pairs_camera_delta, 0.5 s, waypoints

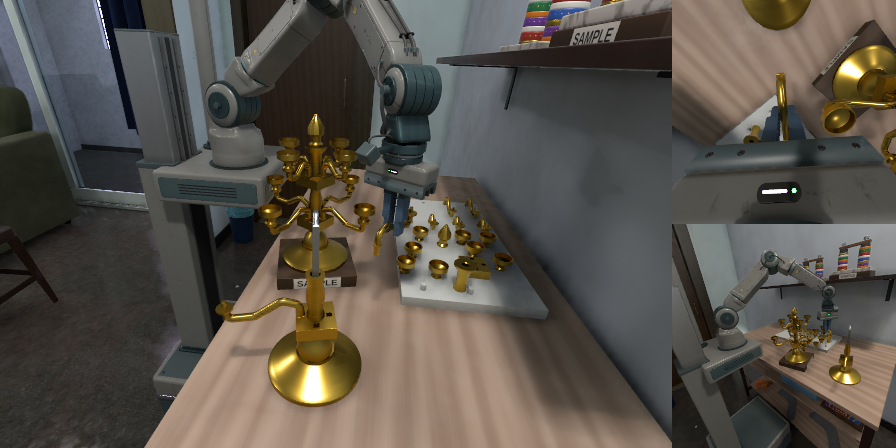R 102 4 575, -3 89 45, -75 -32 58, 11. Base. Camera 439, 3 -89 -45

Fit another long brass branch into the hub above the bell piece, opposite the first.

position x=-41 y=+52 z=-69 rotation rx=-1.5 ry=+32.3 rz=+15.7 grip=-11
